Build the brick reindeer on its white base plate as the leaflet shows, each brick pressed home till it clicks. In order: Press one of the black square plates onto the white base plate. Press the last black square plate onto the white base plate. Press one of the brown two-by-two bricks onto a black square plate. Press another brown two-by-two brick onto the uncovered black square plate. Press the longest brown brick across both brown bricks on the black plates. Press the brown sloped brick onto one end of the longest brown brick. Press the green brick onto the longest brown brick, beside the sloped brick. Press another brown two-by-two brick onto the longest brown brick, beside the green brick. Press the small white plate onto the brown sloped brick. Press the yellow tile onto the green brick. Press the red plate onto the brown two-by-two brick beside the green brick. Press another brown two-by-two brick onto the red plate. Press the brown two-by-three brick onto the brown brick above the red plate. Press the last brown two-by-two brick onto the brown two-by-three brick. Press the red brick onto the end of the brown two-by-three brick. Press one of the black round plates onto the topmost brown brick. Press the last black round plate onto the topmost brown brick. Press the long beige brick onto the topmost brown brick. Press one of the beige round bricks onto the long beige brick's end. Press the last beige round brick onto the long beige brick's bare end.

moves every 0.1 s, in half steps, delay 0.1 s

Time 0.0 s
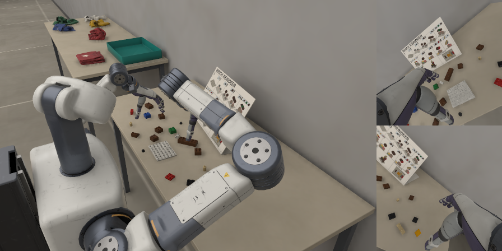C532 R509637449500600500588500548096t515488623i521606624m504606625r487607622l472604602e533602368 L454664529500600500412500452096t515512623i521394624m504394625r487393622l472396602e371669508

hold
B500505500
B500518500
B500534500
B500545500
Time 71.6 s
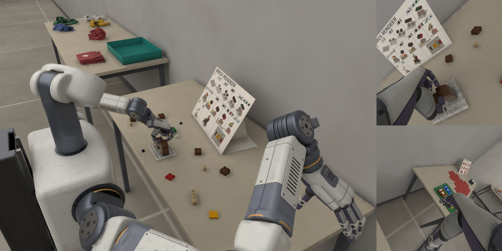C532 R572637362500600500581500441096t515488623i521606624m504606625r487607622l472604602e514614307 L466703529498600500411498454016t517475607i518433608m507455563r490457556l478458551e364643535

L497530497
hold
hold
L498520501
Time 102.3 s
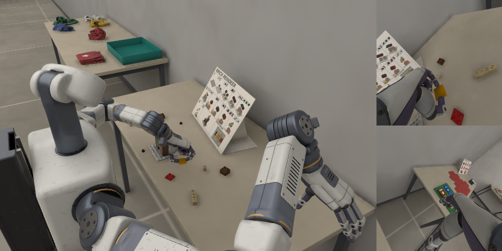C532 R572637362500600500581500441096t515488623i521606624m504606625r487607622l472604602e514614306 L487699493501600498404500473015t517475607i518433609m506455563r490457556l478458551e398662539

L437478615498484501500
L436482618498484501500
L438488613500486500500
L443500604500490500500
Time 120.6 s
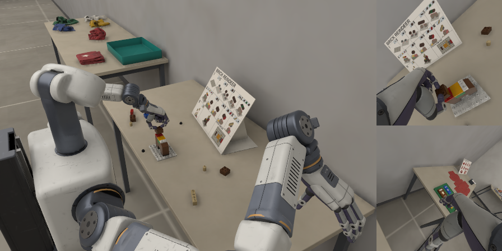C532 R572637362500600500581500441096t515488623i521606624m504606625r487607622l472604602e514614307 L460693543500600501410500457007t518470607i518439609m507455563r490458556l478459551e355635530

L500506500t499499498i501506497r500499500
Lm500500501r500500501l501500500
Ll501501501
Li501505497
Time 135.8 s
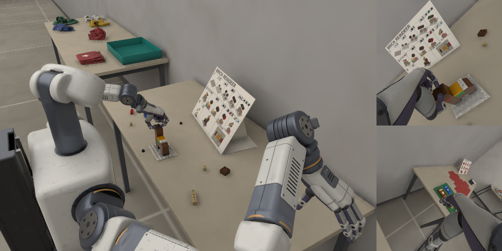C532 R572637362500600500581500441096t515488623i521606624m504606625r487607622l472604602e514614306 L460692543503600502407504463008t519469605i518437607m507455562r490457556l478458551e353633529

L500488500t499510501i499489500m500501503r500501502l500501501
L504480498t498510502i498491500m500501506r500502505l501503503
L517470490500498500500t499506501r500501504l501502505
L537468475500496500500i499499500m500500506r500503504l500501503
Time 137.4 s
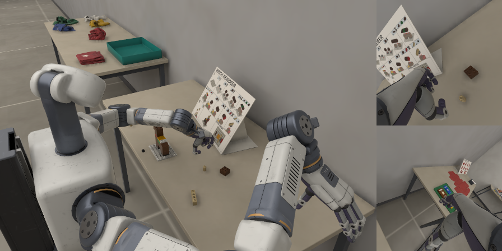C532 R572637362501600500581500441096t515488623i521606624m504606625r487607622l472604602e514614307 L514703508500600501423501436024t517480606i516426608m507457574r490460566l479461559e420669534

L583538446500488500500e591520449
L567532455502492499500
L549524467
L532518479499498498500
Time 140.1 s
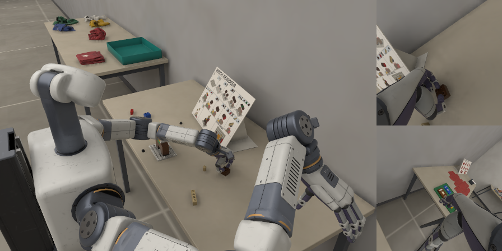C532 R572637362501600500581500441096t515488623i521606624m504606625r487607622l472604602e514614306 L533715495500600500429500430007t518470607i518439608m507457570r490460563l479461556e443677519

L493488505i501506497m500500497r500500497l500500498
L480478513500502500500t500498498i501505497m500500497l500500498
L462470523500504500500r500499498l500499498
L442462537500508500500m500499498
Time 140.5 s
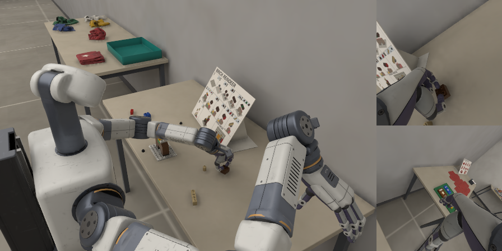C532 R572637362500600500581500441096t515488623i521606624m504606625r487607622l472604602e514614306 L532713496500600500429500430007t518470607i518438608m507457566r491460559l479460554e442676521

L427456548500510500500r499499499l500499499e425470553
L421452553500512500500i501506497r499499499l500499499
L417452554500514500500t500497498i501507497
L417454554499514503500t500496497i501508496m500499499r500499498l500499499
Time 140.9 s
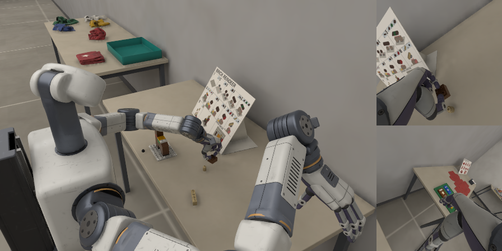C532 R572637362500600500581500441096t515488623i521606624m504606625r487607622l472604602e514613306 L518704505501600500424501435008t518470607i518438608m507456564r490459558l479459552e427671531

L417454554499514503500
L417452554498512501500t500497498i501507497r500499499
L418454552500512500500t499499498i501505497
L417456554500512500500t499498498
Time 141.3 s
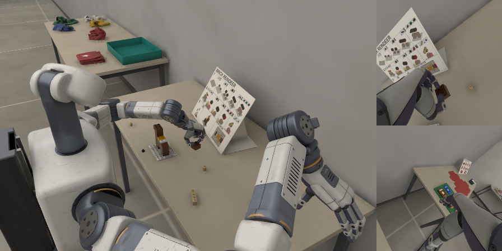C532 R572637362500600500581500441096t515488623i521606624m504606625r487607622l472604602e514614306 L500695516500600500418500443008t518470607i518438608m507455563r490458556l478458551e406663539

L415456555500514500500t499499498m500501500
L415458555498514501500m500501501
L415460555501512502500r500500501
L416464557500512500500
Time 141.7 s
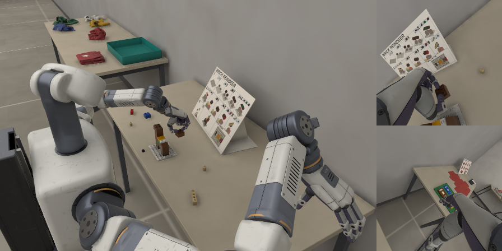C532 R572637362500600500581500441096t515488623i521606624m504606625r487607622l472604602e514614306 L483686528500600500413500451008t518470606i518439608m507455564r490458556l478458551e382652540

L416470557500510500500
L422486552498508501500
L435502542
L460520524
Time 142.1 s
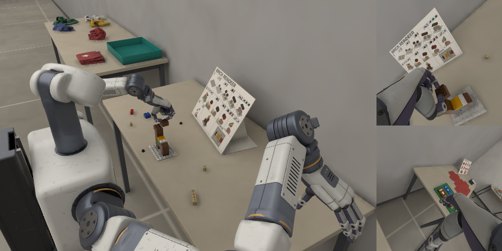C532 R572637362500600500581500441096t515488623i521606624m504606625r487607622l472604602e514614306 L466680539500600500410500457008t518470606i518439608m507456564r490458557l478458551e361639533

L482526513500500500500
L495522504
L499512503
L500506500
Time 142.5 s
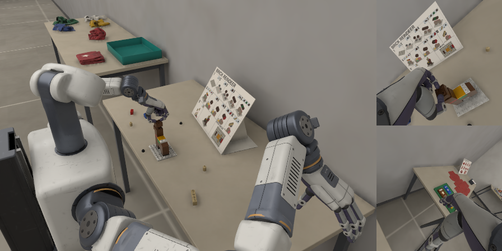C532 R572637362500600500581500441096t515488623i521606624m504606625r487607622l472604602e514613306 L460684542500600500409500458008t518470606i518439608m507456564r490458557l478458551e355634530

hold
hold
hold
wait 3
L501502502501506497500e495504498
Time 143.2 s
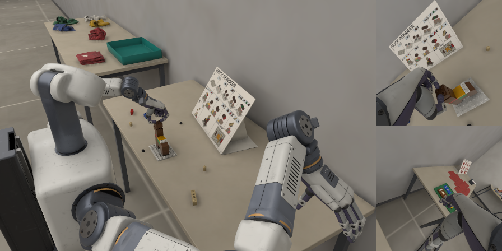C532 R572637362500600500581500441096t515488623i521606624m504606625r487607622l472604602e514613306 L460684542500600500409500458008t518470606i518439608m507456564r490458557l478458551e355634530

L499504503500510496500
L499504503
L498504501
L500504500
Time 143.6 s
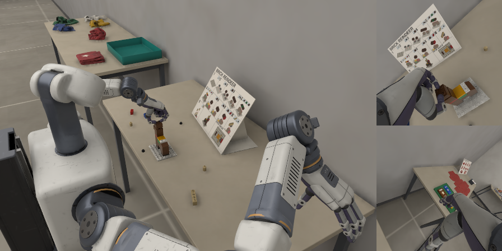C532 R572637362500600500581500441096t515488623i521606624m504606625r487607622l472604602e514614307 L460685543502600500408502462008t518470606i518439608m507456564r490458557l478458551e354634529

L500506500
L500512500
L500518500
L497522499i501506498
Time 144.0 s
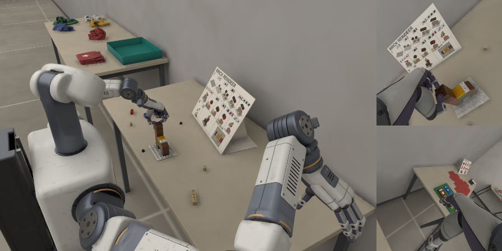C532 R572637362501600500581500441096t515488623i521606624m504606625r487607622l472604602e514614307 L460686543502600500408502462008t518470606i518438607m507456564r490458557l478458551e354634529

L497526499t499497500i501507498m500500499r500500499
L497524499t499496499i501508497
L497522499t500495499r500499499
Lt500494498i501509497m500499499
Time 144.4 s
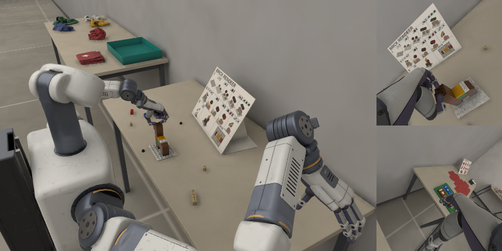C532 R571637362501600500581500441096t515488623i521606624m504606625r487607622l472604602e514614307 L460687543503600501408503462008t518470605i518438607m507456563r490458557l478458551e354634529

Li502510497
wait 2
L500512500t500497499i501505499
L500502500t499500500i500501500
L502498499t500503500i500498500
L502494499t499505500i499496500
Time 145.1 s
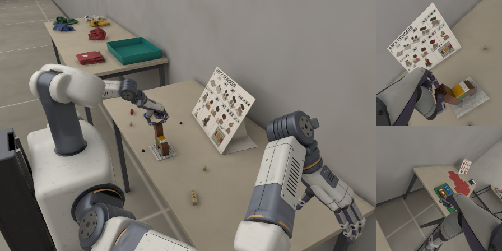C532 R572637362500600500581500441096t515488623i521606624m504606625r487607622l472604602e514614306 L460687543502600500408502462008t518469606i518437607m507455563r490457556l478458551e354634529

L500488500t498511500i498488500m500501503r500501502l500501501
L497480503t499508500m500501506l500500503
L486472524500496500500t499505500i499493500r500503504l500502505
L474468549500488500500m500500506r500503504l500501503
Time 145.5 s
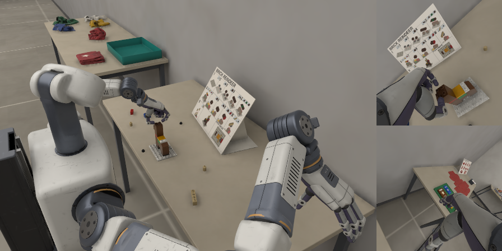C532 R572637362500600500581500441096t515488623i521606624m504606625r487607622l472604602e514614307 L460685543502600500408502462022t516479606i517428607m507456565r490458558l478459552e354634529

L456486579501470502500t500501501m500500505r500503504l501503504
L443510599501454502500m500501505r500501503l501501503
L435530614500446500500l501501503
L436536616500444500500r500500502
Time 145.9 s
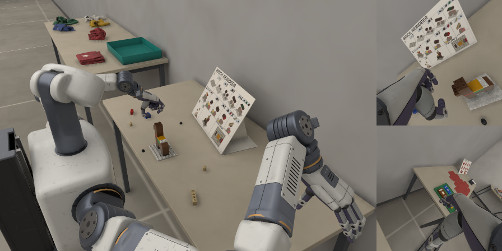C532 R572637362501600500581500441096t515488623i521606624m504606625r487607622l472604602e514614306 L452682558501600500417501445024t516480606i516426607m507456572r490461563l479461557e350630526

L437540613501444502500r500500502l500500501
L438542611501446502500
L438544611501446502500r500499501
L438544611500446500500r500499501
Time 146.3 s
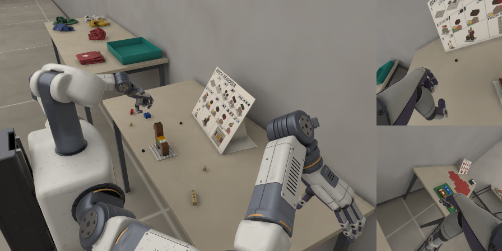C532 R572637362500600500581500441096t515488623i521606624m504606625r487607622l472604602e514614306 L438690581501600500444501417024t516481607i516426607m507457574r490461565l479461559e350629526

L438546611500448500500
L439546610501450502500
L441548609501452502500
L442548607501454502500
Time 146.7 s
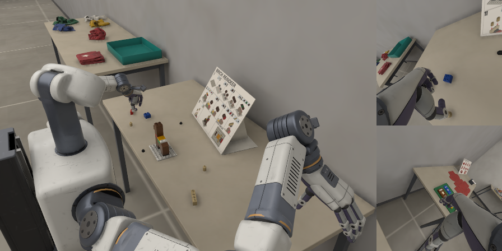C532 R572637362500600500581500441096t515488623i521606624m504606625r487607622l472604602e514614306 L425699604501600500479500402024t516481607i516426607m507457574r490460566l479461559e355634530

L448544595501464502500
L457540580503474501500
L471534557
L484528533
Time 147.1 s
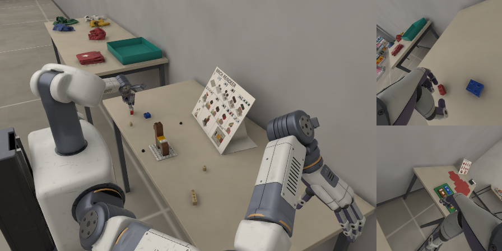C532 R572637362500600500581500441096t515488623i521606624m504606625r487607622l472604602e514614306 L414708624500600499505499400024t516481607i516426607m507457574r490460566l479461559e364644535

L494520516500500500500
L499514507
L501508502
L500504500
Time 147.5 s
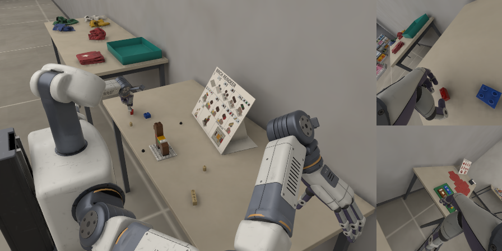C532 R572637362500600500581500441096t515488623i521606624m504606625r487607622l472604602e514614306 L411712629500600500507500400024t516481607i516426607m507457574r490460566l479461559e368647536

hold
hold
L500514500t501496500i501505500
L500524500
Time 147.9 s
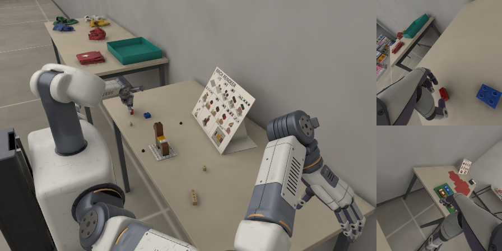C532 R572637362500600500581500441096t515488623i521606624m504606625r487607622l472604602e514614307 L411713629500600500507500400024t516480607i516426607m507457574r490460566l479461559e368648536

L500522500
Lt500497500i500505501
hold
Lt500498500i500505500
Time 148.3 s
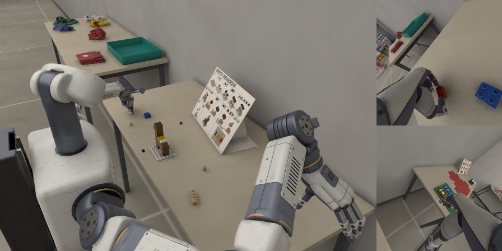C532 R572637362500600500581500441096t515488623i521606624m504606625r487607622l472604602e514614307 L411717629500600500507500400016t517476607i517432608m507457574r490460566l479461559e369649536

Lt500501499i500501499
Lt500498499i501504498m500500499r500500499
Lt500496498i501504498m500500497r500500497l501499498
Lt500494498i501505498
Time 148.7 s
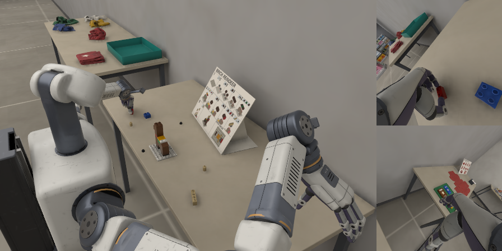C532 R572637362500600500581500441096t515488623i521606624m504606625r487607622l472604602e514614307 L411716629500600500507500400016t517476607i517434608m507457573r490460565l479461559e369649536

Lt500494498i501507498m500500497r500500497l501500497
Lt500494498i501508497m500500497r500500497l500500498
L500500500t500493497i501509496m500500497l500500498
L501496497i501510496m500500497r500500497l500500498
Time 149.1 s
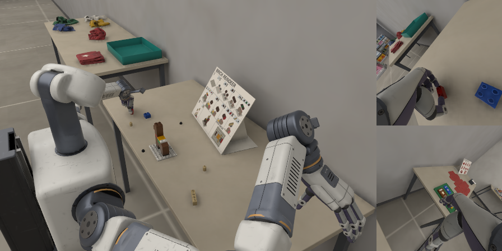C532 R572637362500600500581500441096t515488623i521606624m504606625r487607622l472604602e514614306 L411716629500600500507500400015t517475607i517433608m507457569r490460562l479461556e369649536

L505488491t501492497i502510496m500500497r500500497l500499498
L515478474500506500500
L526468456500514500500m500500497r500499498l500499498
L541460429500530500500
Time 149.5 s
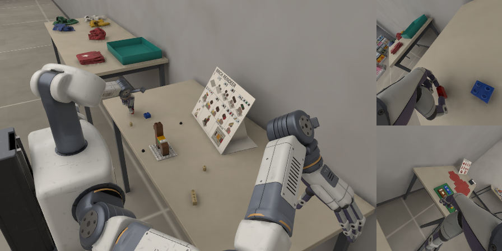C532 R572637362500600500581500441096t515488623i521606624m504606625r487607622l472604602e514614306 L414713625500600500504500400015t518475607i518434608m507457566r491460559l479460554e367647536

L551456412500542500500
L557454401500550500500m500499498r499499499l500499498e449450474
L558454400500550500500e458462475
L558454400497550499500e466472478
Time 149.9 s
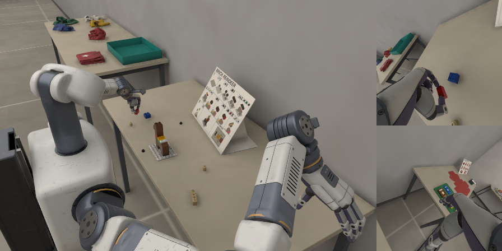C532 R572637362500600500581500441096t515488623i521606624m504606625r487607622l472604602e514614307 L424704607499600501474501403015t518475607i518434608m507456563r490459557l478459552e357637531

L558456400497552499500m500499500r500499499
L560454399497552499500
L559454397499552498500
L561454396499552498500
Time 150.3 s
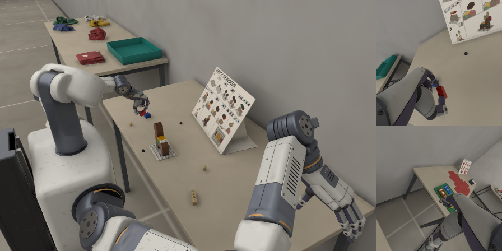C532 R572637362500600500581500441096t515488623i521606624m504606625r487607622l472604602e514614307 L436695586500600500442500419016t518475607i518434608m507455563r490458556l478458551e351631527

L560456399500550500500
L562458398498548501500
L561464401497544499500
L554472410497536499500t499491496r500499499
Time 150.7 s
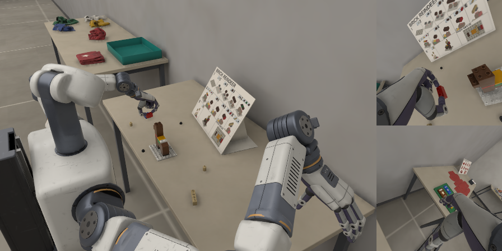C532 R572637362500600500581500441096t515488623i521606624m504606625r487607622l472604602e514614307 L448686565500600501418500443016t518475607i518434608m507455563r490458556l478458551e349630526

L547482422500526500500
L534498443500514500500
L521510464
L510514483
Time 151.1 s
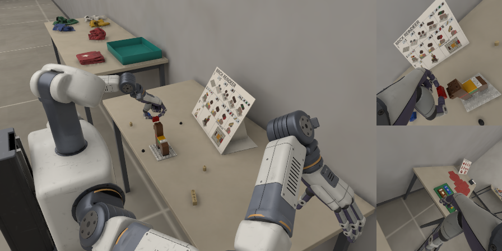C532 R572637362500600500581500441096t515488623i521606624m504606625r487607622l472604602e514614307 L457684551500600501410500457016t517475607i518433608m507455563r490457556l478458551e352632528

L502510495
L500506500
hold
hold
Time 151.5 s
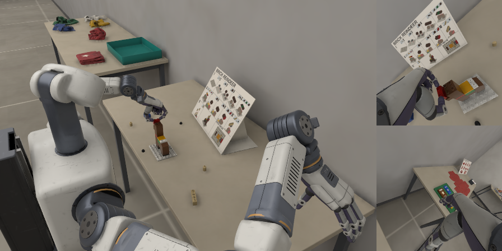C532 R572637362500600500581500441096t515488623i521606624m504606625r487607622l472604602e514614307 L457685549500600500410500457016t517475607i518433608m507455563r490457556l478458551e353633529

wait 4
L499500498497500499500
L501502497497498499500
L501504497497498499500
L503504497
